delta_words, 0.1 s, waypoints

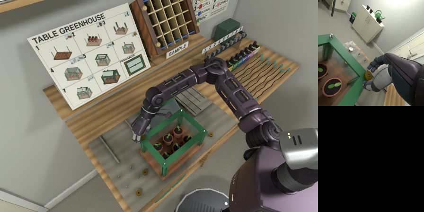R -59 749 399, 0 100 0, -65 0 -76, 33, tips 13 16 104, 20 62 105, 5 62 105, -8 34 55, -18 33 50. Base. Camera 926, 1 80 60, 100 -2 0

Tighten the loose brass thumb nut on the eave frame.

R down 3 tipaway 0 close 1t500500500i500500500m500500500r500500498l500500499 B500500500
